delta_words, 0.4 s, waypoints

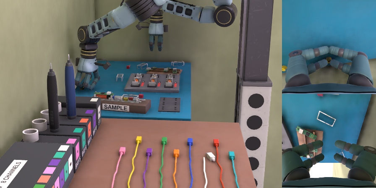R 67 452 2081, 0 100 -1, 10 1 100, 23, tips 19 -20 109, 19 20 109, -19 19 109, -19 -19 109. L -210 528 1735, -8 100 2, -34 -1 -94, 0, tips 19 6 108, 19 -7 109, -19 -11 110, -19 10 110. Base. Camera 526, 0 30 95, 100 0 0

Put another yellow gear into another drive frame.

R right 0 open 1t500500500i500500500m500500500r500500500 L right 39 near 4 tipaway 0t500499499i500502499m500505497r500495497
